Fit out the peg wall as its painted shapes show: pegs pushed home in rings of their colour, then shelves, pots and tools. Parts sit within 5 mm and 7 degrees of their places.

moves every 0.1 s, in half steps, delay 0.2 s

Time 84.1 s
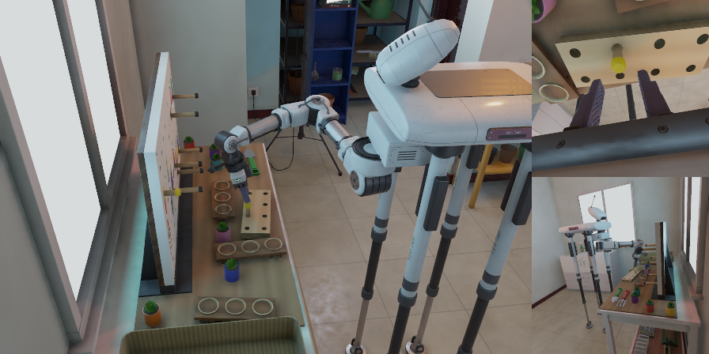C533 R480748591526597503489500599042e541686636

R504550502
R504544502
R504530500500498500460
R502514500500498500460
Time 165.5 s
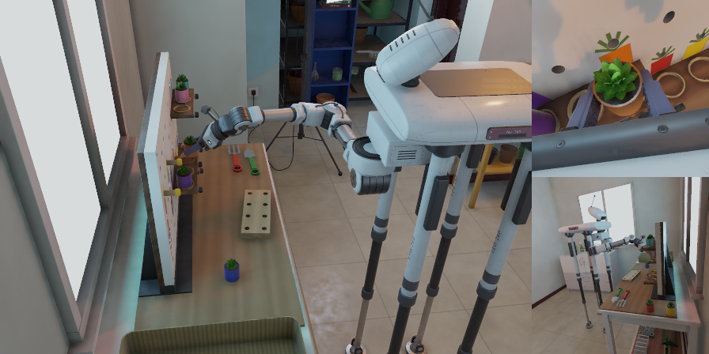C533 R425714616419557512515500599047e554695642

hold
hold
hold
hold
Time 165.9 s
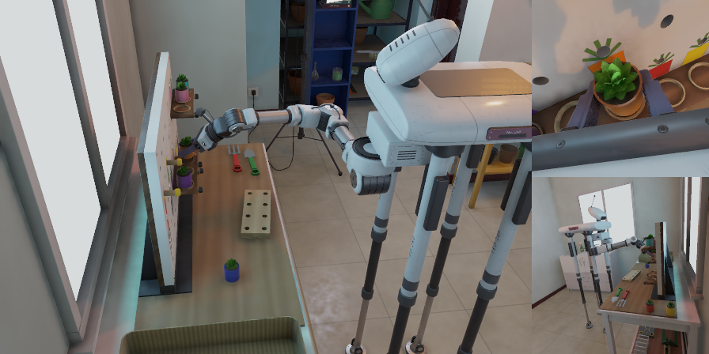C533 R422715617419557512515500599047e553696642

R496508498
R492518497500500502500
R492522497
R496518498498500502515
R500512500
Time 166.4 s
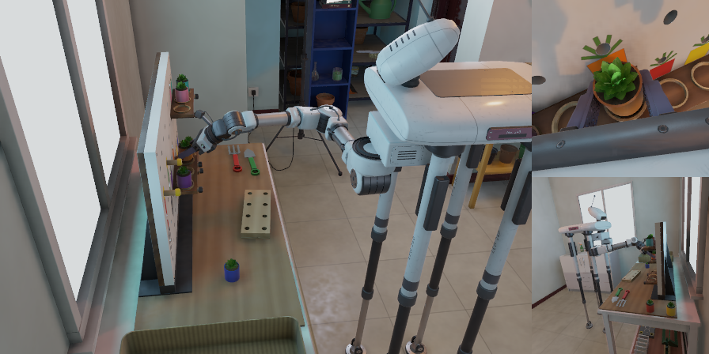C533 R421718617418556512515500599047e552698642

R502506500500500500500
hold
hold
hold
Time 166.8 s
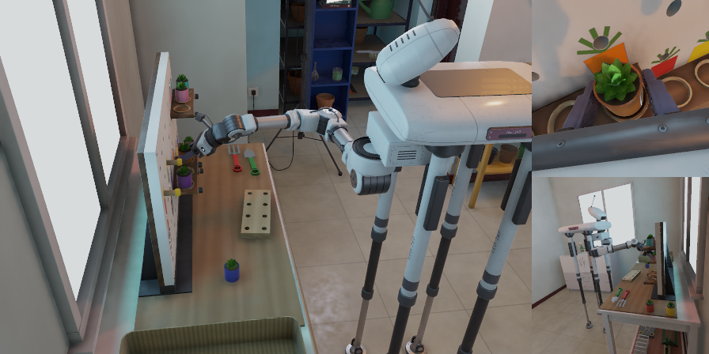C533 R421720616418556512515501599062e552700642

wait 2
R508494499
R518484498
R536470496
R549460490500498500500
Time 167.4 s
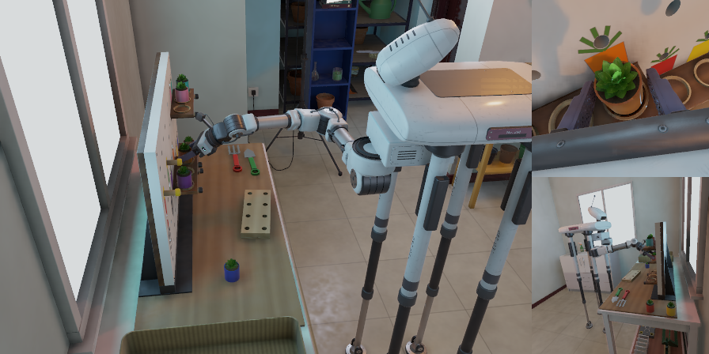C533 R423718616418556512515501599062e554699642

R558468477498486500500
R558486461498472502500
R560504446498464504500
R563518436497462504500e565528506
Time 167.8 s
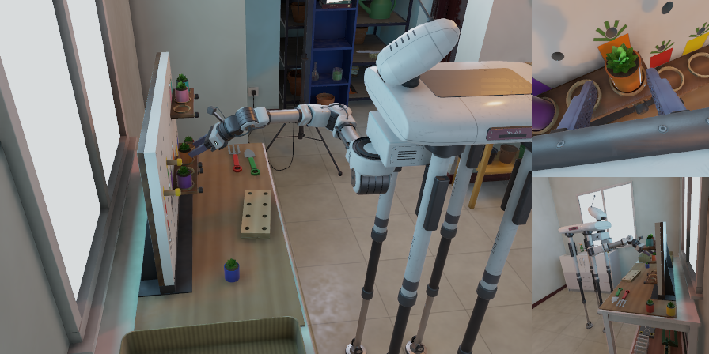C533 R435712611417555503505501600062e565697644

R562528428497464504500
R557536423498464504510
R553544419498462502500
R550548417496462502500
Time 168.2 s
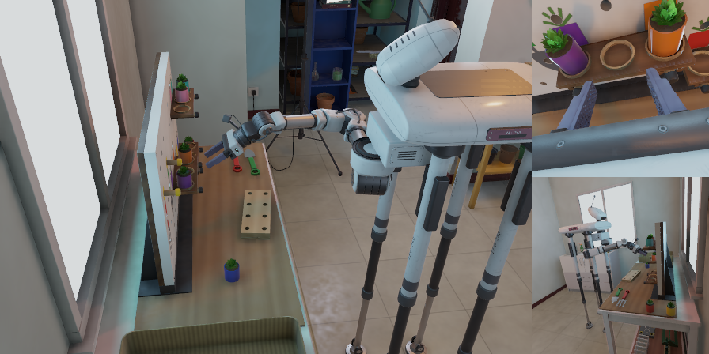C533 R448717596417552480478502598062e577705645

R548550416497464504500
R544554414497464504500
R538556415498464502500
R534558413498462502500
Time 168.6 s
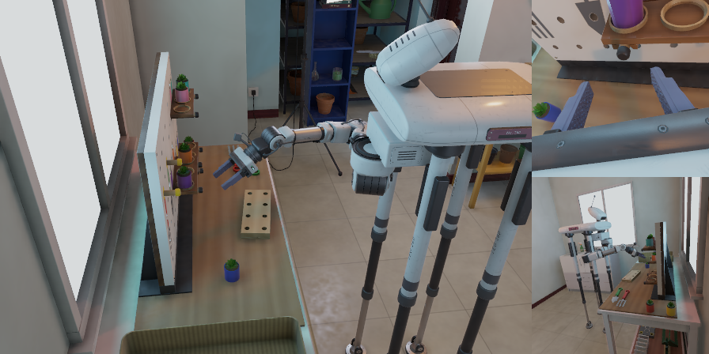C533 R458728578424549457452503588072e582716644

R532558414498462504500
R530558414497464504500
R528558416497464504500
R526558416498464504500
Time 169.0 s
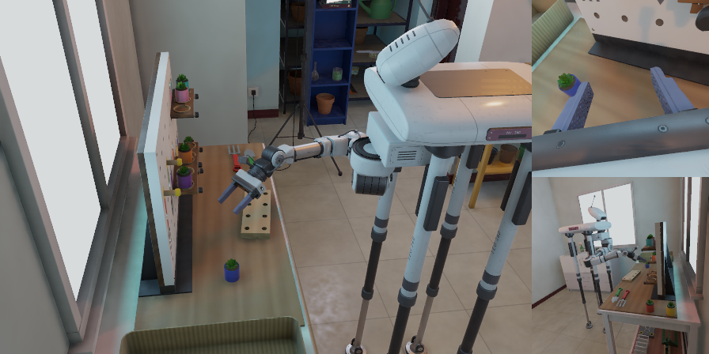C533 R466743557439545435428502569072e579727642

R524556417498464502500
R522550419498466502500
R520542429498470504500
R515536442498476502500
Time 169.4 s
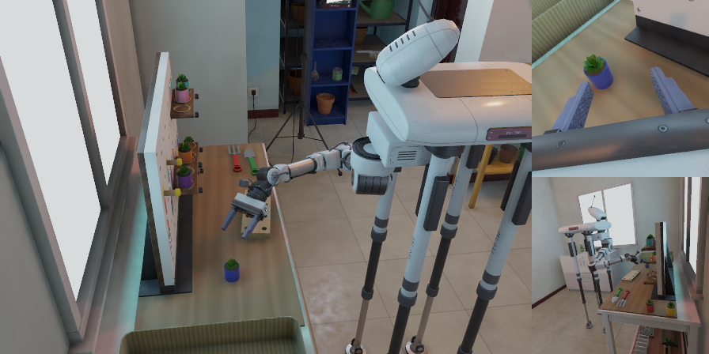C533 R470753541455543422414501551072e570737638

R509524457500486500500
R505514473500494500500
R503506488
hold
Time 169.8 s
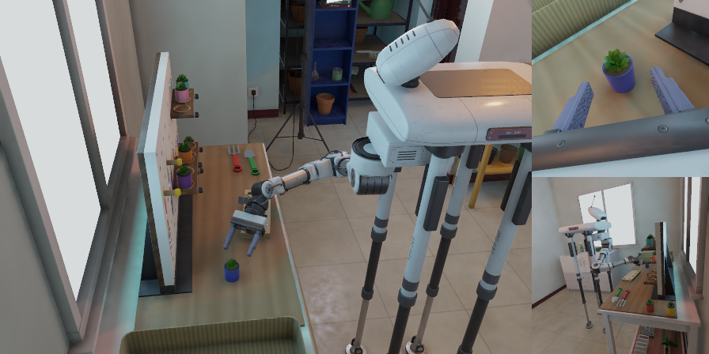C533 R473759531464542417408500540072e564742635

R500500500
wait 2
R497506494
R494512487
R489522473
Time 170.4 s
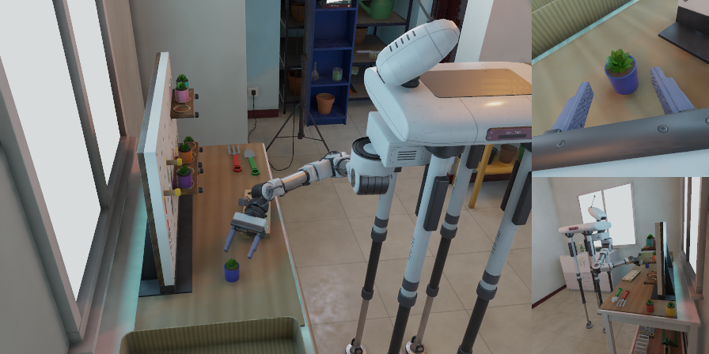C533 R473759530464542417408500540072e564742635

R483530462
R481534456
R481532458
R488524469
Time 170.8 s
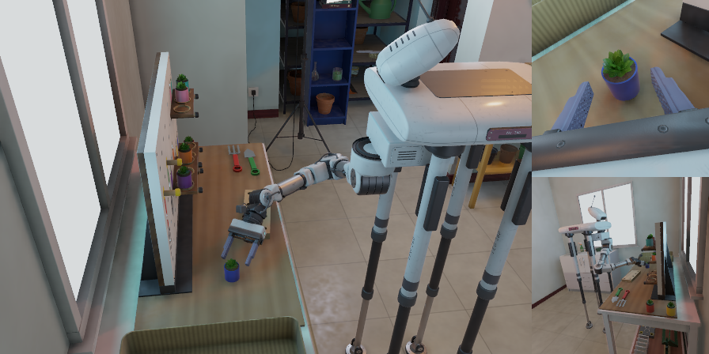C533 R470764524464542417408500540072e556744632

R492516481500502500471
R497508490
R500502496
hold
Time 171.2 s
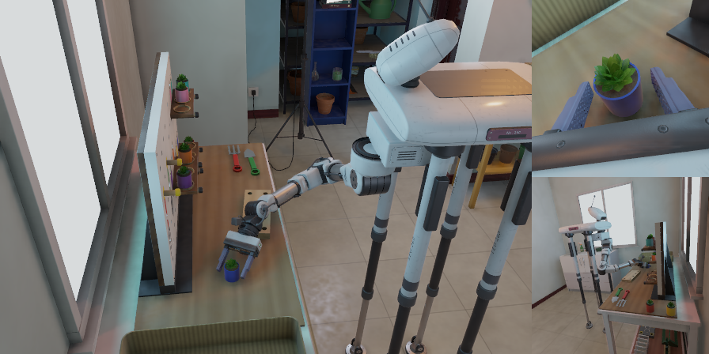C533 R467769518464542417408500540072e552746630

R500500500
hold
hold
R500500500500500500496
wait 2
R500490502
R499478506e502494502
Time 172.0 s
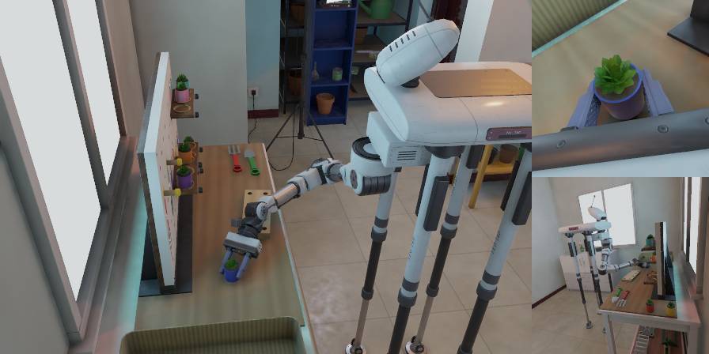C533 R467769517464542417408500540047e552746630

R499464528e517488510
R499458555500504502500
R497452577500512500500
R495450589500520500500
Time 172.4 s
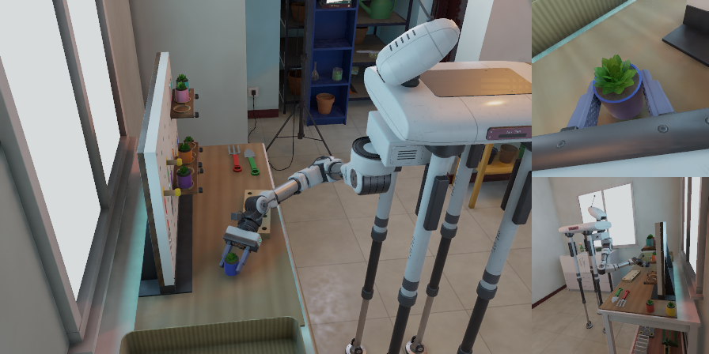C533 R467763524462542418409500542047e556743632

R491450596500524500500
R490452598500524500500
R488456598500522500500
R486460598500522500500
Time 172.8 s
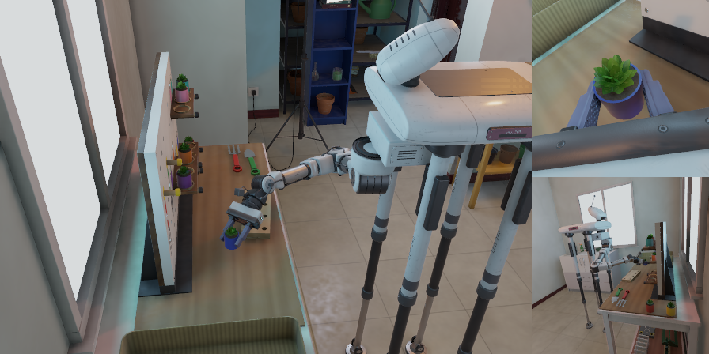C533 R466752544449543425417500556047e570736638

R484462601500524500500
R482464603500524500500e547486504
R480468603500524500500
R478470603500522500500
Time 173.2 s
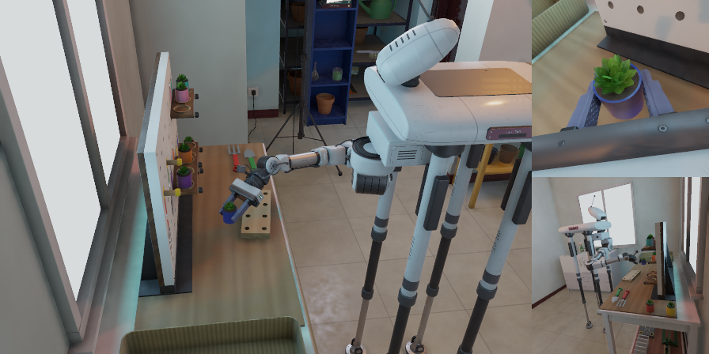C533 R462743566437543435428500569047e581732640

R476472604500522502500
R474474604500522500500
R470478604500524500500
R468480605500522500500
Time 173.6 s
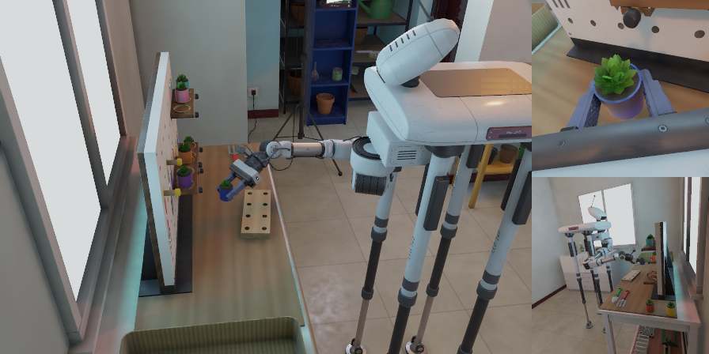C533 R457737589427543446441500580047e587729640

R466482603500522500500
R464484603500522500500
R462488601500522502500
R460490602500520502500
